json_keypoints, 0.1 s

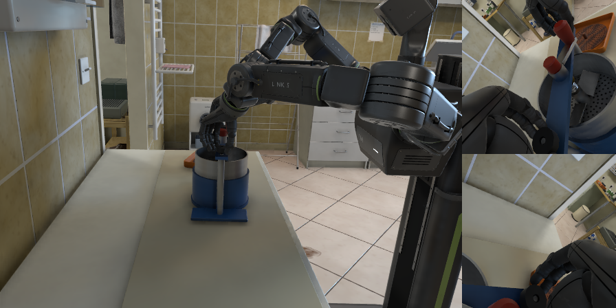R 538 -58 999, 1 -1 -100, 83 -55 2, 26, tips 10 20 104, 18 60 105, 3 59 105, -11 55 102, -23 57 92. L 537 142 998, 0 0 -100, -62 78 0, 27, tips 14 -21 104, 18 -60 105, 3 -61 104, -11 -56 102, -23 -58 92. Base. Camera 538 997 1275, -3 -95 -32, -100 1 4
{"right": {"points": [536.6, -56.8, 1118.9, 518.9, -44.9, 998.6, 557.5, -70.6, 999.3], "thumb": [9.5, 20.4, 103.8], "index": [18.3, 60.1, 105.4], "middle": [3.4, 58.7, 104.5], "ring": [-10.9, 54.9, 102.2], "little": [-23.1, 56.7, 91.5]}, "left": {"points": [536.9, 142.3, 1117.6, 522.2, 160.7, 997.6, 551.3, 124.2, 997.5], "thumb": [14.1, -21.1, 103.8], "index": [18.0, -60.3, 104.8], "middle": [3.1, -60.5, 104.4], "ring": [-10.7, -56.4, 102.5], "little": [-23.5, -58.4, 91.6]}, "base": [0.0, 0.0, 0.000]}

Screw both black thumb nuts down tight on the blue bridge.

{"right": {"points": [535.0, -57.3, 1119.4, 510.0, -58.3, 999.0, 563.6, -58.4, 999.8], "thumb": [12.5, 15.4, 104.8], "index": [18.2, 62.1, 105.3], "middle": [3.4, 61.6, 104.6], "ring": [-10.9, 62.7, 102.2], "little": [-23.1, 64.5, 91.5]}, "left": {"points": [535.5, 140.9, 1118.9, 511.8, 148.6, 999.0, 558.3, 133.1, 998.8], "thumb": [13.3, -19.9, 104.2], "index": [17.9, -61.5, 104.9], "middle": [3.2, -61.3, 104.5], "ring": [-10.7, -58.1, 102.5], "little": [-23.5, -60.2, 91.6]}}
